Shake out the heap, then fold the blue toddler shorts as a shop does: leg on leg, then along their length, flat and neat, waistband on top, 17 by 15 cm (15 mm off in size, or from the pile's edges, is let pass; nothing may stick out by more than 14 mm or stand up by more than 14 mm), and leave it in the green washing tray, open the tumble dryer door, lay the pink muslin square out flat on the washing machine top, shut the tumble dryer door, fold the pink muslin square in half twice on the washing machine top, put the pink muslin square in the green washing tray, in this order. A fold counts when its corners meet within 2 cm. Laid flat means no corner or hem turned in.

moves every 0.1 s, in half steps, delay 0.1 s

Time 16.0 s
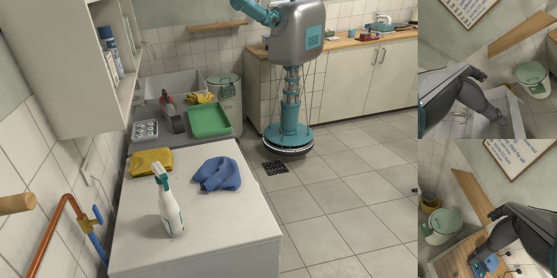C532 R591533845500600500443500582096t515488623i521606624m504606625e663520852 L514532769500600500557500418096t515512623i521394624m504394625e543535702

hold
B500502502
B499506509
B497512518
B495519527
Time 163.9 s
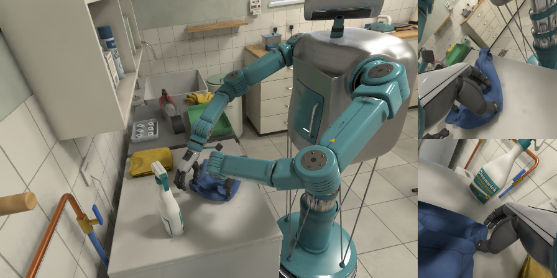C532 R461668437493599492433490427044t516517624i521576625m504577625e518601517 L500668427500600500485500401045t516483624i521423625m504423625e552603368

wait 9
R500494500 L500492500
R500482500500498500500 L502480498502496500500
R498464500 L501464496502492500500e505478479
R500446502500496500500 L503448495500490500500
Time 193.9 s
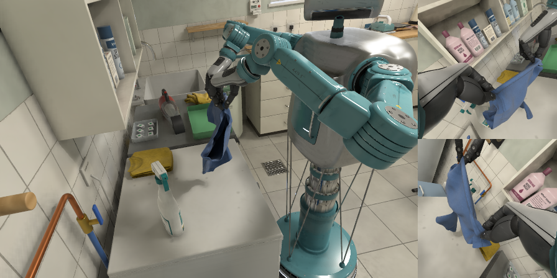C532 R496594473489599492422486440000t513541625i522550626m506553625e523556565 L501580422488596526593520470000t515461625i522450625m507451626e567567346

hold
hold
hold
hold
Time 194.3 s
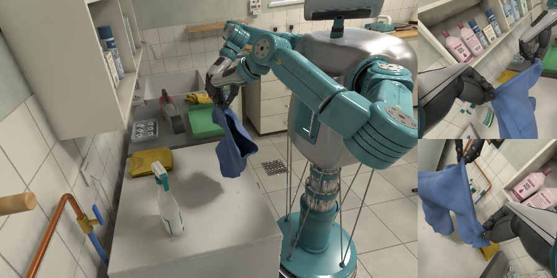C532 R496594473489599492422486440000t513541625i522550626m506553625e523556565 L501580422488596526593520470000t515461625i522450625m507451626e567567346

hold
hold
hold
hold
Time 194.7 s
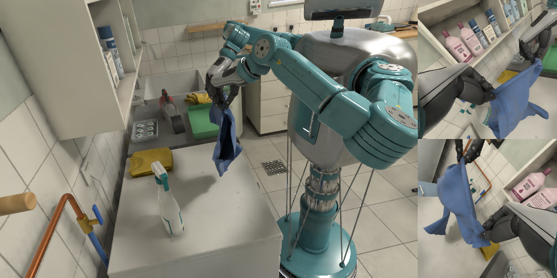C532 R496594473489599492422486440000t513541625i522550626m506553625e523556565 L501580422488596526593520470000t515461625i522450625m507451626e567567346

hold
hold
hold
hold
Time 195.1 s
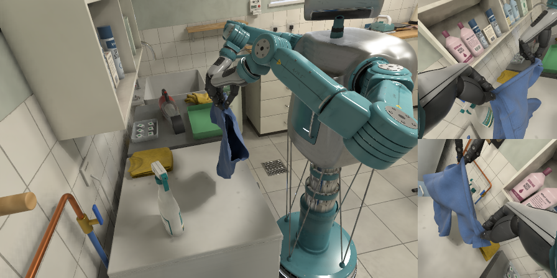C532 R496594473489599492422486440000t513541625i522550626m506553625e523556565 L501580422488596526593520470000t515461625i522450625m507451626e567567346

hold
hold
hold
hold
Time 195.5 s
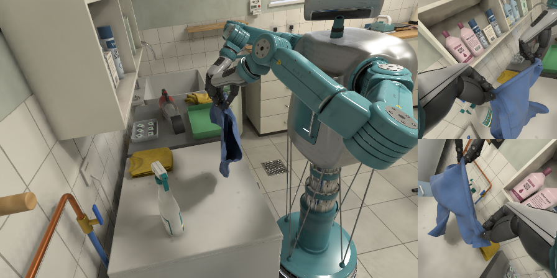C532 R496594473489599492422486440000t513541625i522550626m506553625e523556565 L501580422488596526593520470000t515461625i522450625m507451626e567567346

hold
hold
hold
hold
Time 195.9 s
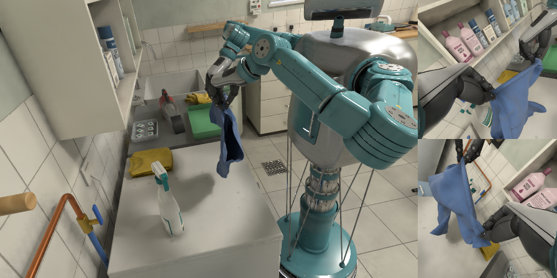C532 R496594473489599492422486440000t513541625i522550626m506553625e523556565 L501580422488596526593520470000t515461625i522450625m507451626e567567346

hold
hold
hold
hold
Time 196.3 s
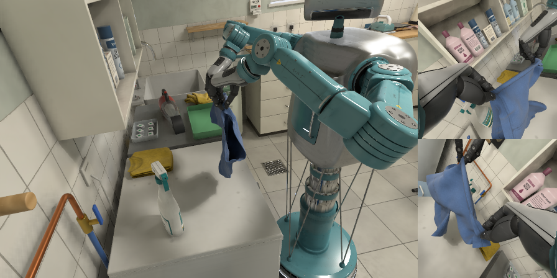C532 R496594473489599492422486440000t513541625i522550626m506553625e523556565 L501580422488596526593520470000t515461625i522450625m507451626e567567346

hold
hold
hold
hold
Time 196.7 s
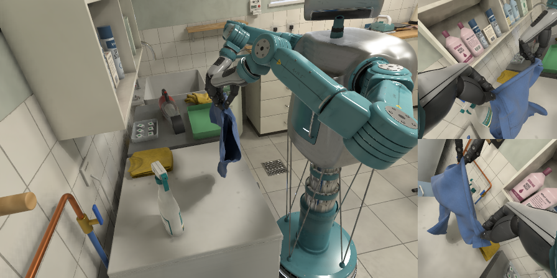C532 R496594473489599492422486440000t513541625i522550626m506553625e523556565 L501580422488596526593520470000t515461625i522450625m507451626e567567346

hold
hold
hold
hold
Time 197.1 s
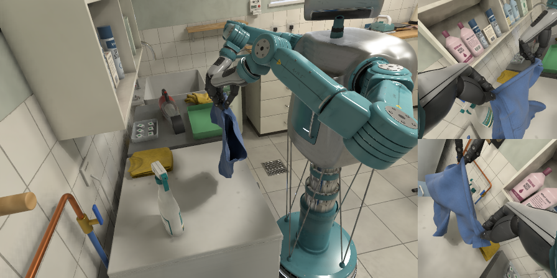C532 R496594473489599492422486440000t513541625i522550626m506553625e523556565 L501580422488596526593520470000t515461625i522450625m507451626e567567346

hold
hold
hold
hold
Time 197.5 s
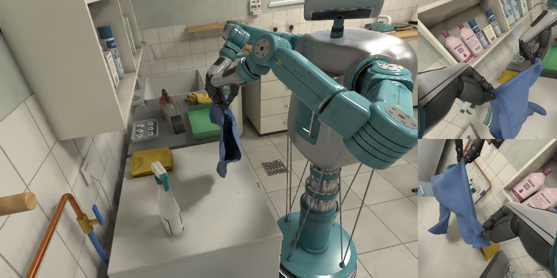C532 R496594473489599492422486440000t513541625i522550626m506553625e523556565 L501580422488596526593520470000t515461625i522450625m507451626e567567346

hold
hold
hold
hold
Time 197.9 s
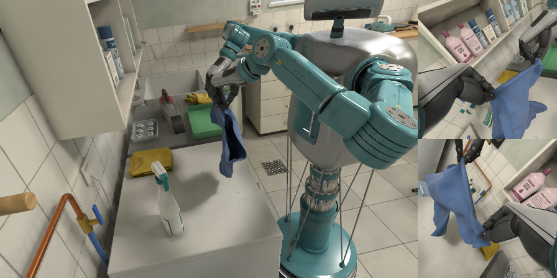C532 R496594473489599492422486440000t513541625i522550626m506553625e523556565 L501580422488596526593520470000t515461625i522450625m507451626e567567346

hold
hold
hold
hold
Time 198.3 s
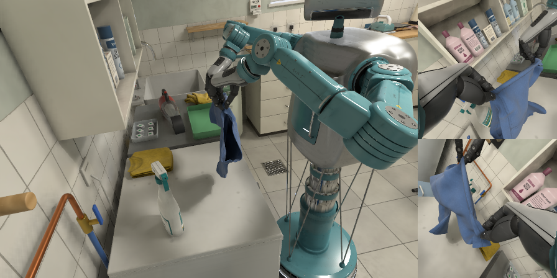C532 R496594473489599492422486440000t513541625i522550626m506553625e523556565 L501580422488596526593520470000t515461625i522450625m507451626e567567346

hold
hold
hold
hold
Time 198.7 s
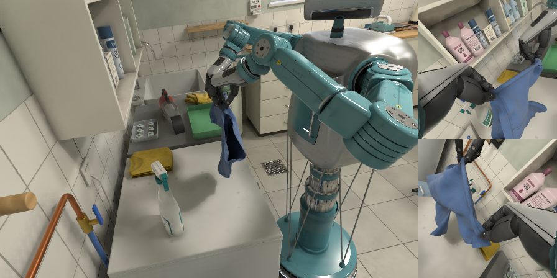C532 R496594473489599492422486440000t513541625i522550626m506553625e523556565 L501580422488596526593520470000t515461625i522450625m507451626e567567346

hold
hold
hold
R490502501 L490500501
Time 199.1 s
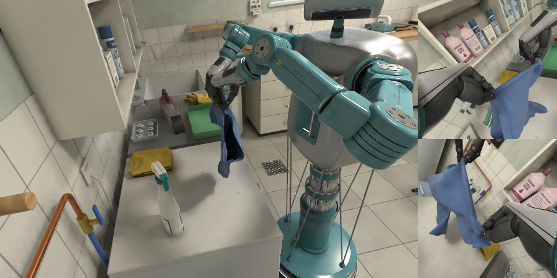C532 R496594473489599492422486440000t513541625i522550626m506553625e523556565 L501580422488596526593520470000t515461625i522450625m507451626e567567346

R478504503 L480500503
R462504505 L464502505500500502500
R452506506498502502500 L452502506
R443506508 L443502508499500504500
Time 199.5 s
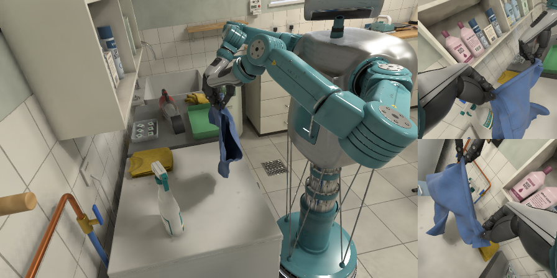C532 R491594473489599492421486440000t513541625i522550626m506553625e522558565 L496580423488596526593520470000t515461625i522451625m507451626e563567349

R437508509498502502500 L437504509
R433510509498502502500 L433506509499500504500
R433512509500504502500 L431506509499498506500
R433512511500504502500 L431508511
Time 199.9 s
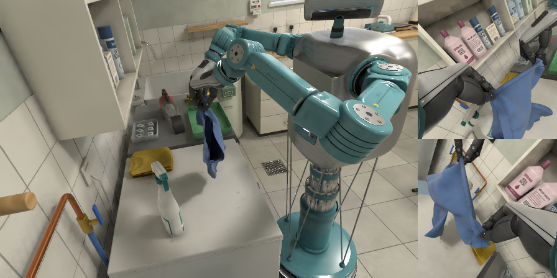C532 R478596475488599491421485441000t513541625i522550626m506553625e521561564 L482581425486596525593522470000t515461625i522451625m507451626e555568355

R435512511498504502500e495508493 L433508511499500506500
R437514513499504504500e495510493 L433510513499500506500
R439516512499502504500e495510493 L433510513501500508500
R439518512497502505500e492514489 L433512513501500508500
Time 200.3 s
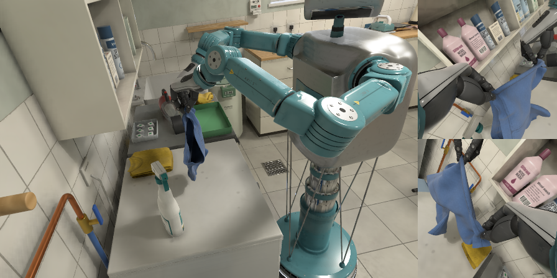C532 R465598477486599491419483443000t513541625i522550626m506553625e520562562 L468583427482595525592525470000t515461625i522451625m507451626e548569362

R439518512497504505500e495512493 L433512515501500510500
R441520514497504505500 L436512517501500510500
R444520516497504506500 L435514515502500512500
R446522515497504506500 L435516515502500512500
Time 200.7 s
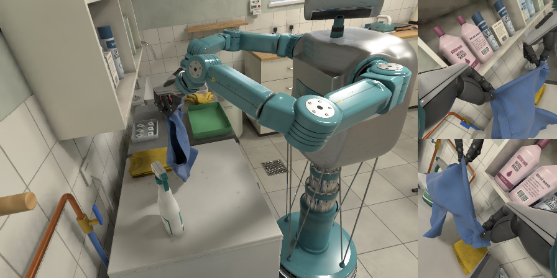C532 R453602480483598489418480446000t513541625i522550626m506553625e519565560 L454586431477594526590531470000t515461625i522451625m507451626e542571370

R449528513497504506500 L439520514502500512500
R467540509499504504500 L459530512
R490548503500504502500 L480540505501502504500e497516508
R520546495502504498500 L510542497500502498500
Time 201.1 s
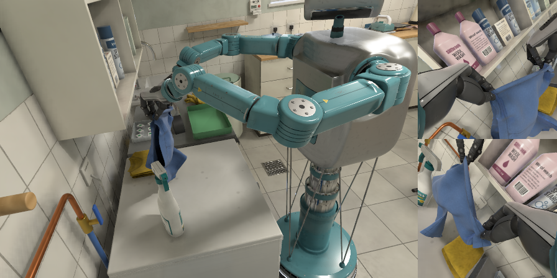C532 R444609482480597488418477448000t513541625i522550626m506553625e518570559 L444591433472592527588536470000t515461625i522451625m507451626e539574376

R543540490501504496500 L531538490499502492500
R555538489503504495500 L545536488499502490500
R557536488503504495500 L545536488499502490500
R555538489503502494500 L545540488499502490500
